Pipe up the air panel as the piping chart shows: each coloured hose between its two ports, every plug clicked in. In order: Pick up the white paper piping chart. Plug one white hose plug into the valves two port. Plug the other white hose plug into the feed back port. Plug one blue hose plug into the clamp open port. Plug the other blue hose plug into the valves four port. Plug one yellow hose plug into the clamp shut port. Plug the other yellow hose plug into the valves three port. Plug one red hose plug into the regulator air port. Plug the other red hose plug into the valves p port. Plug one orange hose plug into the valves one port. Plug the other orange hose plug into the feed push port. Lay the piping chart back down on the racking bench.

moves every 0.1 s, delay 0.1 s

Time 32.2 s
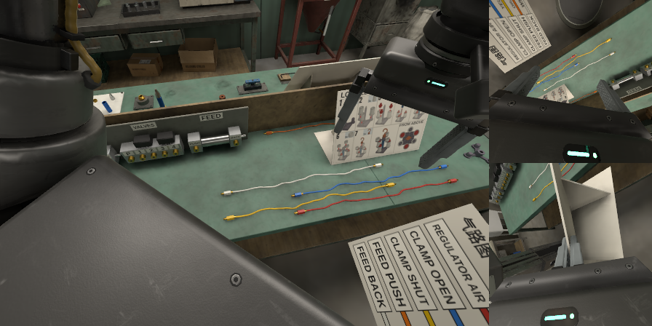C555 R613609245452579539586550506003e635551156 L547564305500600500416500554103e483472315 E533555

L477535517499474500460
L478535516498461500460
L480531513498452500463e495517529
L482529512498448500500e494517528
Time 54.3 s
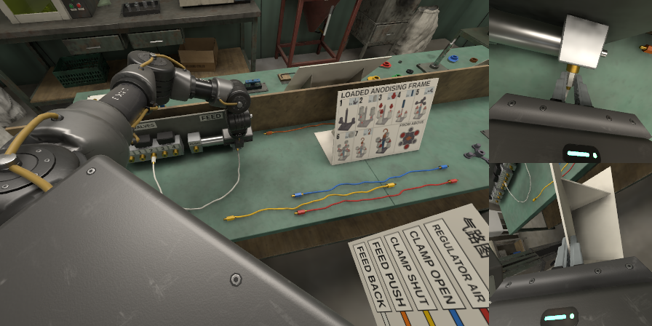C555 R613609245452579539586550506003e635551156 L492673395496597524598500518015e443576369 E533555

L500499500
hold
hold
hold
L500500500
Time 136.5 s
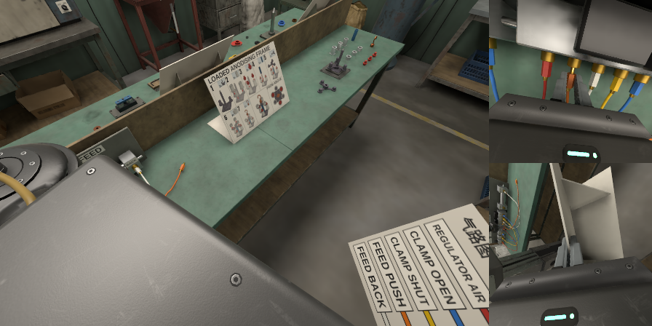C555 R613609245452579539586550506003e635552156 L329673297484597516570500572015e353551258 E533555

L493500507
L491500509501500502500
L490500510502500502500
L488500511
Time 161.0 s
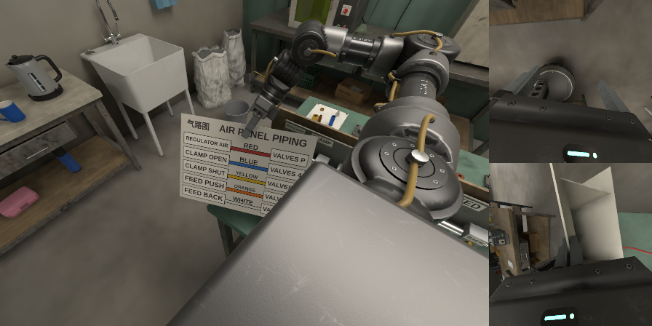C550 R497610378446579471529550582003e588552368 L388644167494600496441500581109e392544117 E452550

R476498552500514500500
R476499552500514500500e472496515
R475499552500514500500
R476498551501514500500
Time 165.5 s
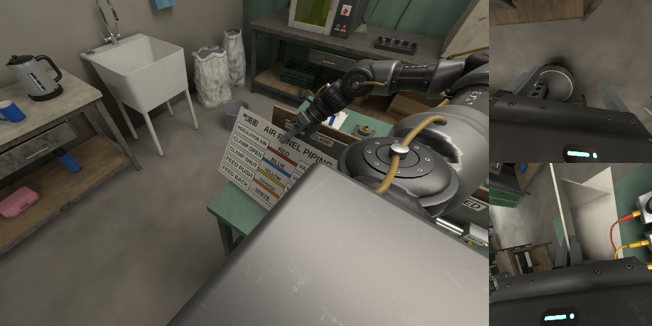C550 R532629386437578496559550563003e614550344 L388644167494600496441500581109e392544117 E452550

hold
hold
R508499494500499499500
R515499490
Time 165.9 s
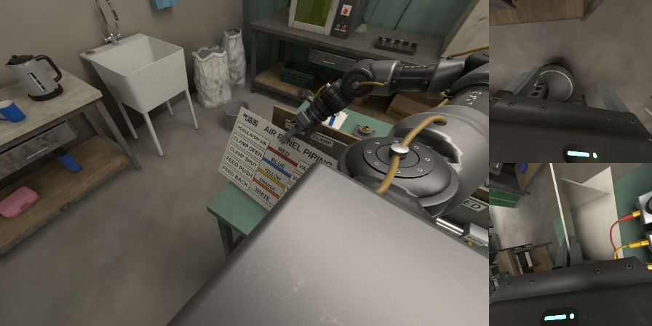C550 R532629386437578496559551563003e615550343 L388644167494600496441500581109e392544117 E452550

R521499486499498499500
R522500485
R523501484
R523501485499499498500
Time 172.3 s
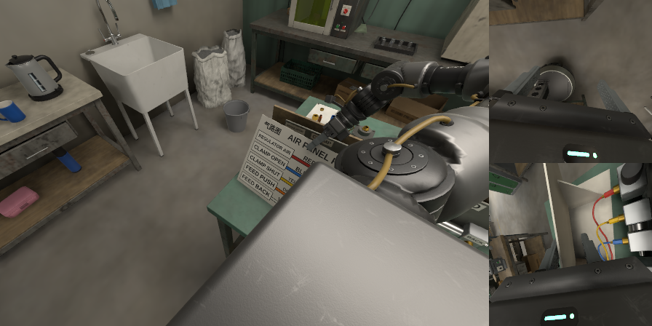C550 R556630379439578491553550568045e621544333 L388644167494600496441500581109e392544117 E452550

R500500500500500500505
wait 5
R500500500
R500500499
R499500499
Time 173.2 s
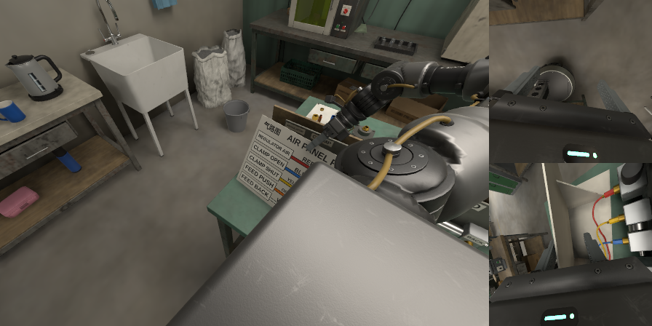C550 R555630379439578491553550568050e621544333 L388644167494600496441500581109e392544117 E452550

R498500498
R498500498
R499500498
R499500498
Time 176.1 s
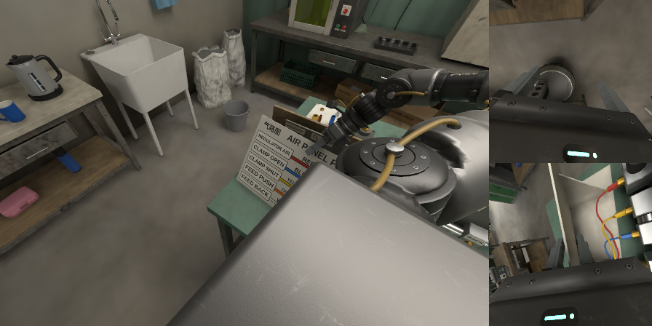C550 R553630374438578496559550563025e624544327 L388644167494600496441500581109e392544117 E452550

hold
hold
hold
hold
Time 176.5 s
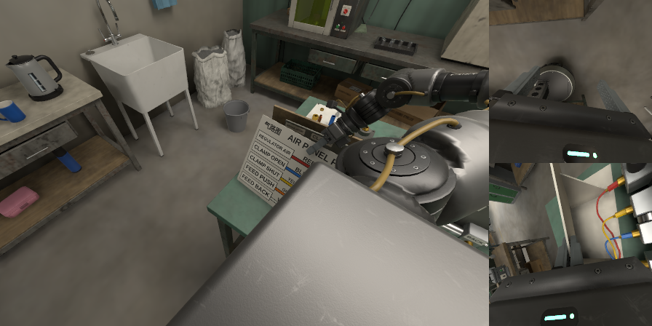C550 R553630374438579496559550563003e624544327 L388644167494600496441500581109e392544117 E452550

R502500500
R504500497501499500500
R506500493501498500500
R509500489501496500500
R510500488501496500500
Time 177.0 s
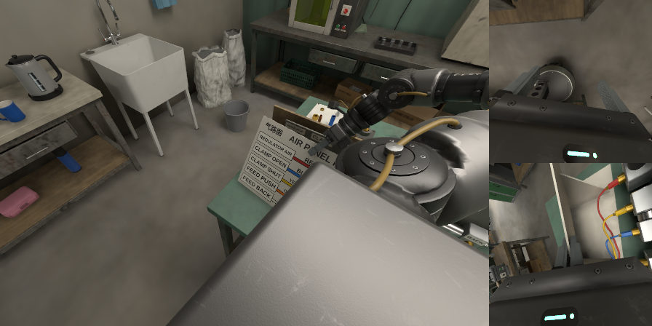C550 R555630371438579495558550565003e625543325 L388644167494600496441500581109e392544117 E452550

R511500488500497500500
R511501490500497499500
R510501491
R507502495500499499500
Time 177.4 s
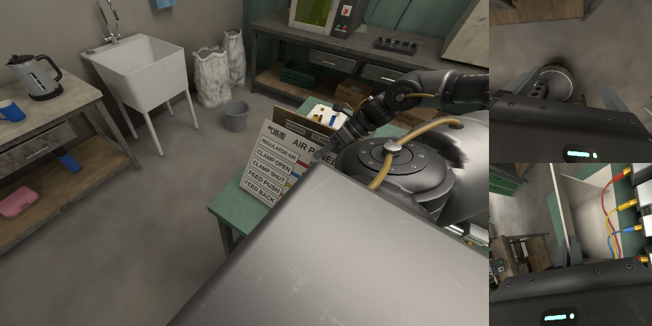C550 R558629367438578492555550567003e626541323 L388644167494600496441500581109e393544117 E452550

R503502500500499499500
R499502505
R495501509500499499500
R493501511
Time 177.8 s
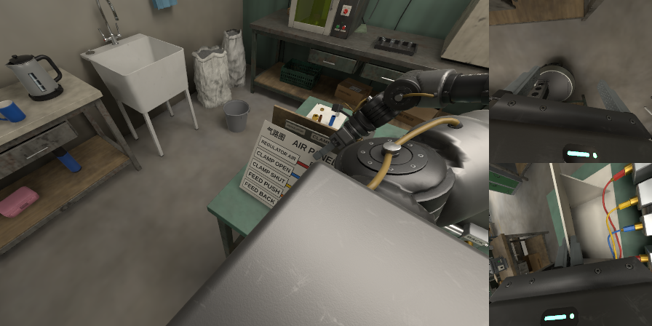C550 R557630369438578491554550567003e625541325 L388644167494600496441500581109e392544117 E452550

R492500511501499499500
R493500509
R496499508
R500500507
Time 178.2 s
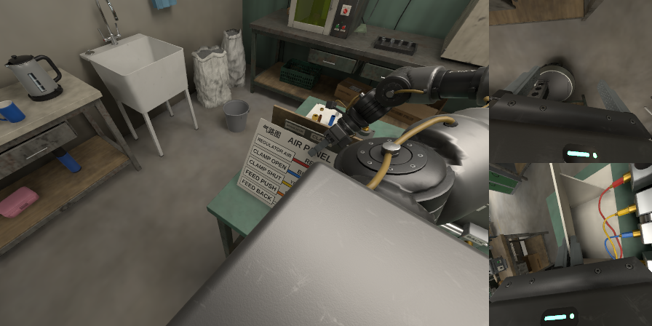C550 R554630372439579491554550568003e623542329 L388644167494600496441500581109e392544117 E452550

R502500506
R503500504
hold
hold
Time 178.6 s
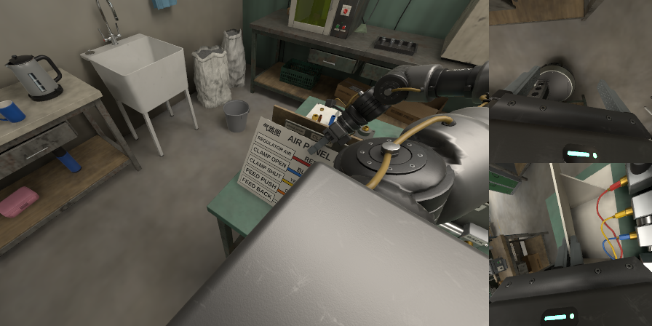C550 R555630374439579491554550568003e622542330 L388644167494600496441500581109e392544117 E452550

hold
R500500500501499500510
R500500500501499500509
hold
hold
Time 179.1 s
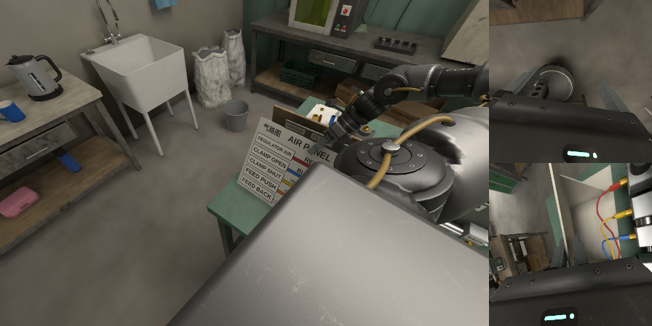C550 R555630374439579491554550568012e622542330 L388644167494600496441500581109e392544117 E452550

R500501500500500500503
hold
R501501501500500500507
R501500501
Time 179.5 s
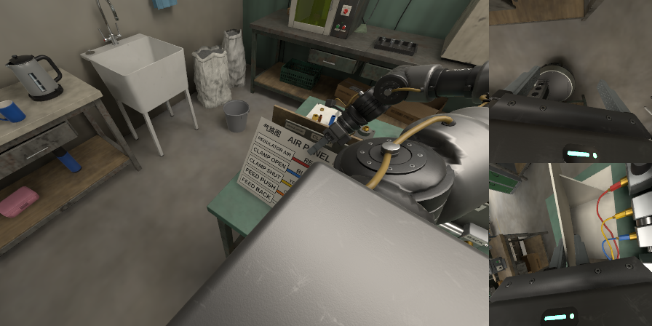C550 R555630374439579491554549568020e622542330 L388644167494600496441500581109e392544117 E452550

R500500500500500500503
R500500500
R500500500500500500503
hold
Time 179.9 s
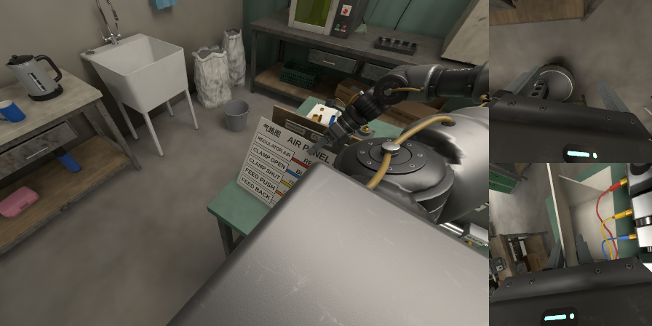C550 R555630374439579491554549568026e622542330 L388644167494600496441500581109e392544117 E452550

R500500500500500500504
hold
R500500500500500500506
hold
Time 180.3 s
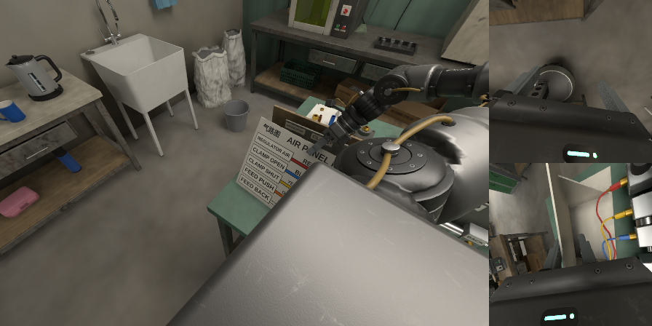C550 R555630374439579491554549568037e622542330 L388644167494600496441500581109e392544117 E452550

hold
R501500501
R501500501500500500510
hold
hold
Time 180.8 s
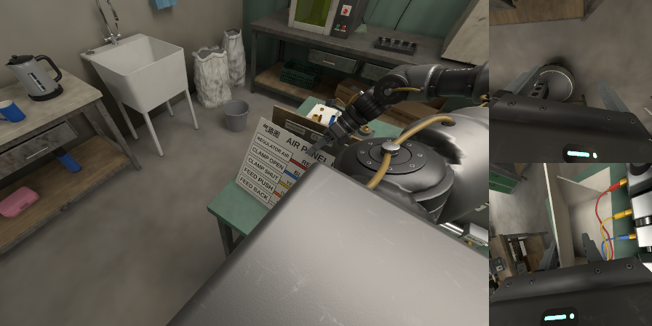C550 R555630374439579491554549568047e622542330 L388644167494600496441500581109e392544117 E452550

hold
R500500500500500500513
hold
hold
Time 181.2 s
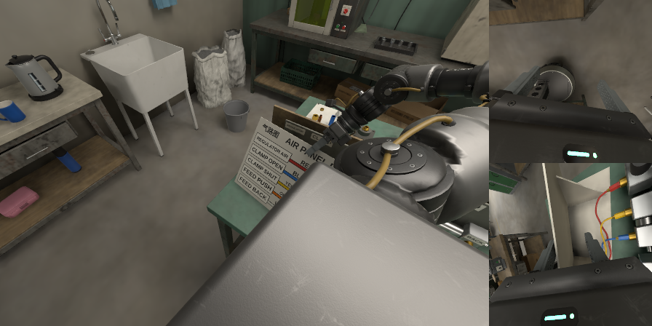C550 R555630374439579491554549568060e622542330 L388644167494600496441500581109e392544117 E452550

hold
hold
hold
R499500498500501500500e503504496
R497500496500503500500
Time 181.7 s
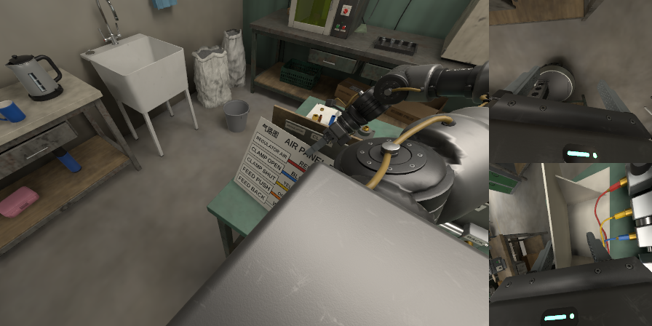C550 R554630374439579491554549568060e623543329 L388644167494600496441500581109e392544117 E452550

R494500492500505500500
R492500488500507500485
R491500486500508500500
R491500488500508500469
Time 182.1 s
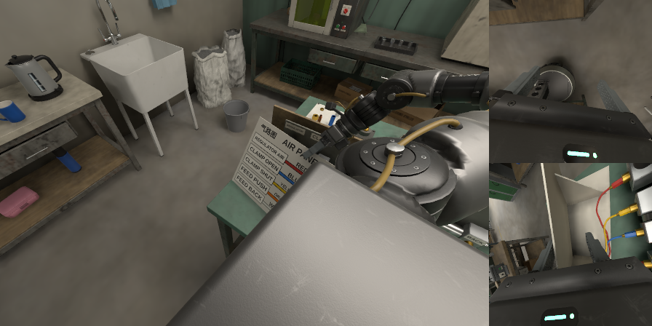C550 R551630370439579497561549563045e625544325 L388644167494600496441500581109e392544117 E452550

R494500492500505501500
R497501496500503501500
R499501499500501501475
hold
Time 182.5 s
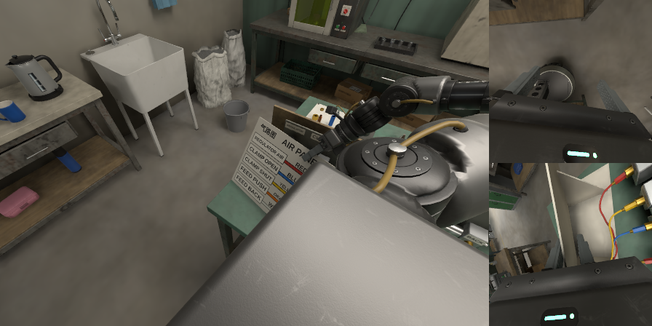C550 R549630367438578501563550559012e626544322 L388644167494600496441500581109e392544117 E452550

R501502500
R500502500500500500500
R501501503
R502501505501497501500
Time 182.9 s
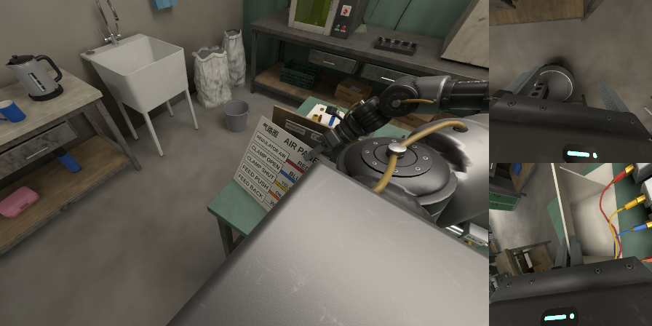C550 R550630367439579500565550558003e626544323 L388644167494600496441500581109e392544117 E452550

R504501508501495501500
R506500511502493501500
R508500513502492501500
R508500514502492501500
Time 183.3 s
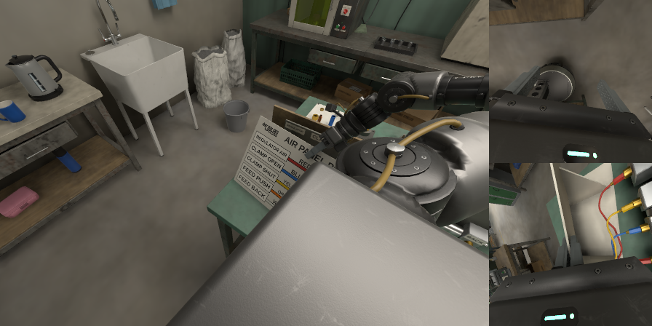C550 R552630370439579495560550563003e624543326 L388644167494600496441500581109e392544117 E452550

R507500514502493501500
R506500511502494501500
R504500507502496501500
hold
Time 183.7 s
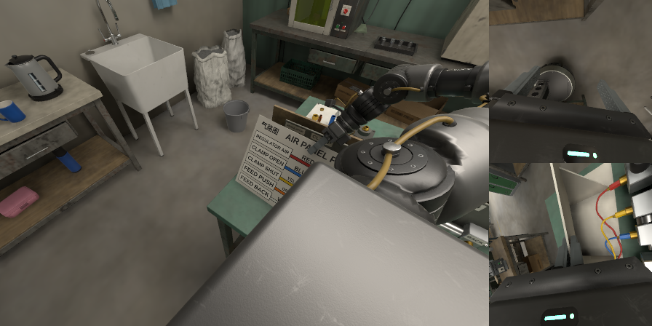C550 R555630374440579491555550567003e622543330 L388644167494600496441500581109e392544117 E452550

R499500499
R498500497
R498501497
R499501497
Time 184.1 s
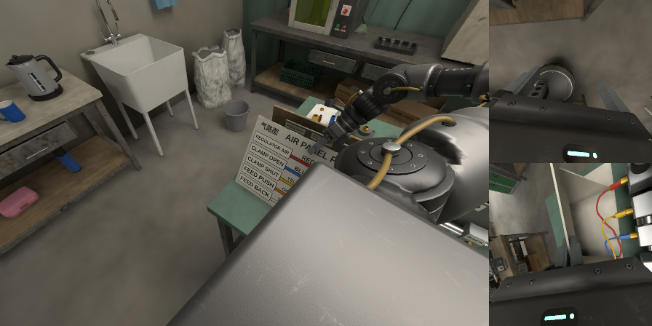C550 R554630374440579491555550567003e622543330 L388644167494600496441500581109e392544117 E452550

R499501498501500501500
hold
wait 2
R501501499
R503500497
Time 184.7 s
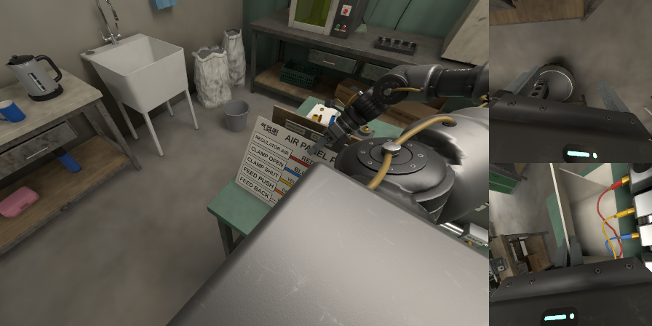C550 R554630373439579491555550567003e623543330 L388644167494600496441500581109e392544117 E452550

R506500494
R508500492
R508499492
R508499494
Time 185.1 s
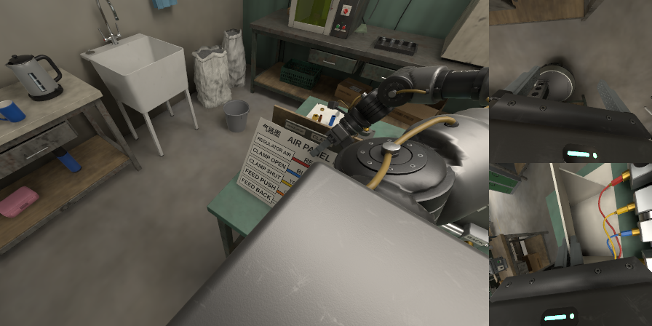C550 R556630370439579491554550568003e624542327 L388644167494600496441500581109e392544117 E452550

R505500497
R501501501
R498501504
R497500506
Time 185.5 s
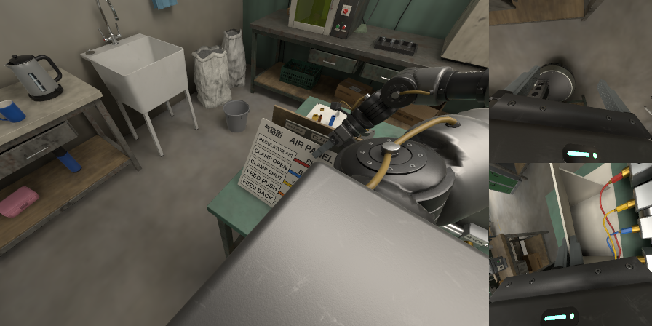C550 R557630370439579491555550567003e624541327 L388644167494600496441500581109e392544117 E452550

R497500506
R497500505
R498500503
hold
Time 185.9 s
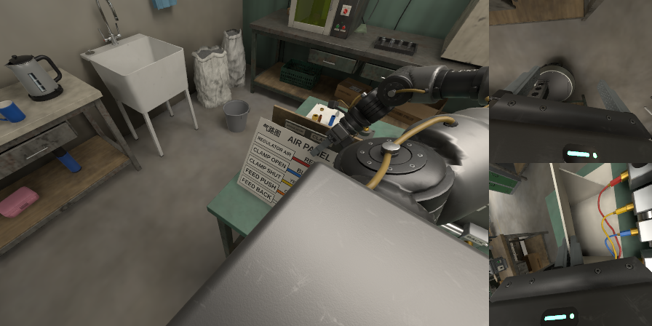C550 R556630372439579491555550567003e623542329 L388644167494600496441500581109e392544117 E452550

hold
R500500501501500500510
hold
hold
hold
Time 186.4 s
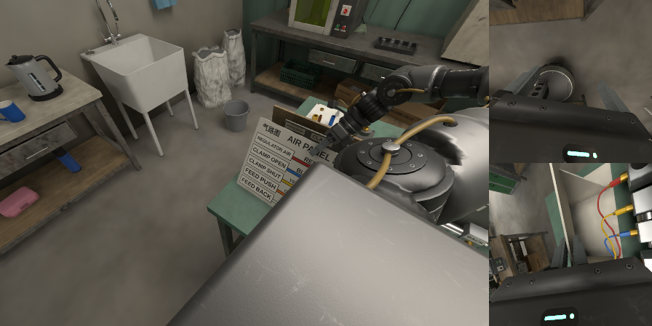C550 R556630372439579491555549568013e623542328 L388644167494600496441500581109e392544117 E452550

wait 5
R499500500
R499500499
hold
R499500498
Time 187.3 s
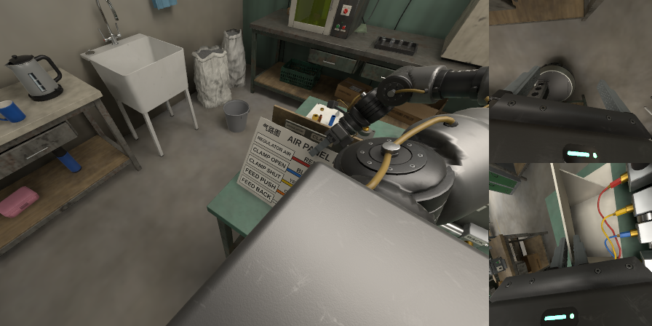C550 R555630372439579491555549568013e623542328 L388644167494600496441500581109e392544117 E452550

hold
R499499498
hold
hold
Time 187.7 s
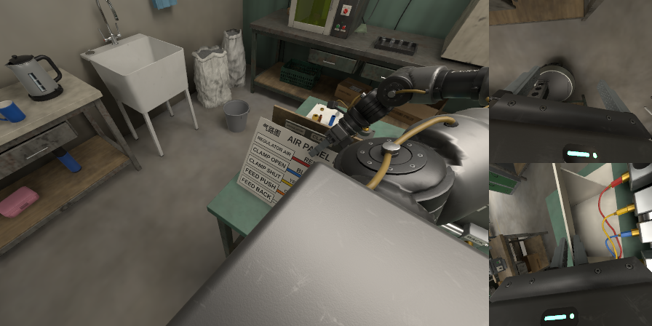C550 R555630371439579492555549568013e623542328 L388644167494600496441500581109e392544117 E452550

hold
R500500500500500501527
hold
R500500500500500500500
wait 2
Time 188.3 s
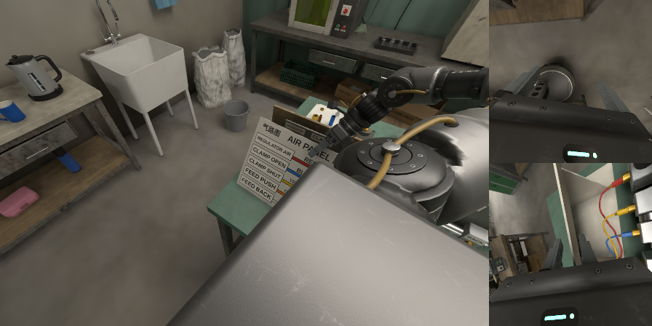C550 R555630371439579491554550568040e623542328 L388644167494600496441500581109e392544117 E452550

hold
R504495501e501501497
R511486502e504497491
R519476502500500500530
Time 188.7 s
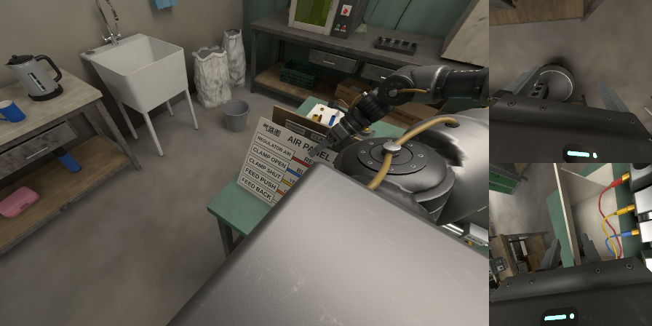C550 R557627372439579492554549568040e624542326 L388644167494600496441500581109e392544117 E452550

R524468501501500499500
R525464496504500497500
R523462486508499494500
R520463477511499491540
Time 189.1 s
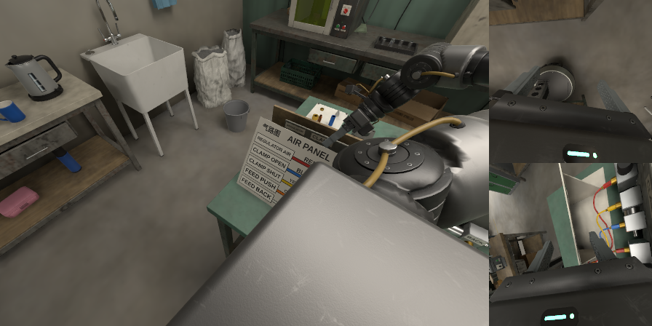C550 R567613369443582496556543571070e627533315 L388644166494600496441500581109e392544117 E452550

R518463472513500490500
R515469474512500491500
R511476480509500493500
R507486489505500495500
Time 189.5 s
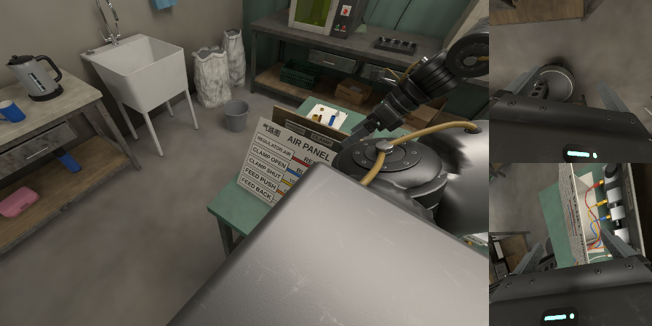C550 R573600360454588510561523576109e628523296 L388644167494600496441500581109e392544118 E452550

R503495496502500498500
hold
R500501501
hold
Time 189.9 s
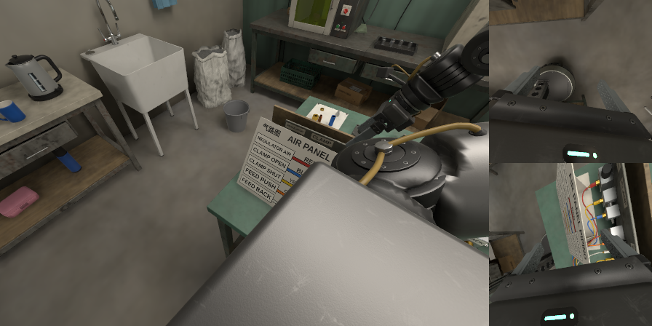C550 R574599358456589512561520576109e628521292 L388644166494600496441500581109e392544117 E452550

hold
hold
R499500500
R499500500
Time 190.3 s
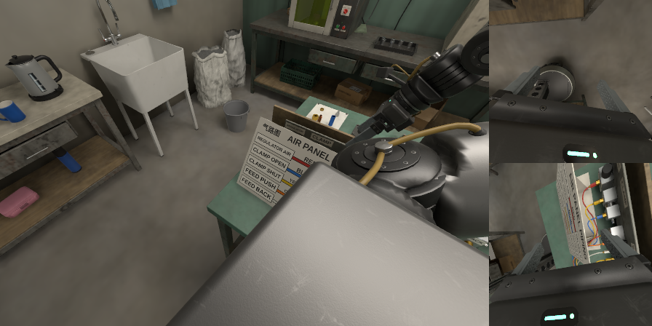C550 R574599358456589512561520576109e628521292 L388644167494600496441500581109e392544117 E452550

hold
hold
hold
hold
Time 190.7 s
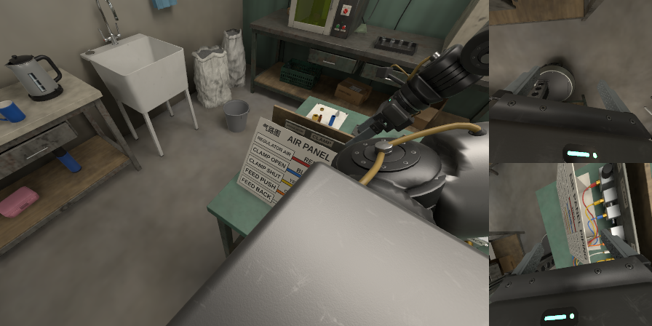C550 R573599358456589512561520576109e628521292 L388644167494600496441500581109e392544117 E452550

hold
hold
hold
hold
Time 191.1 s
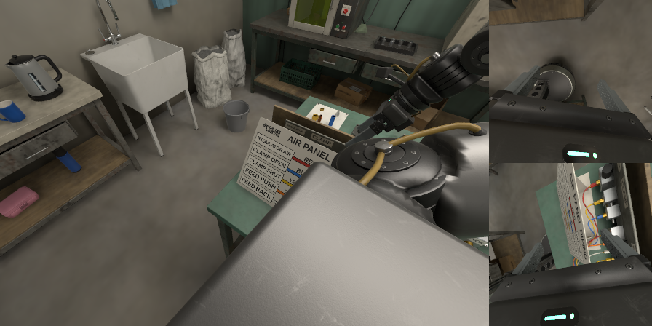C550 R573599358456589512561520576109e628521292 L388644167494600496441500581109e392544117 E452550

done
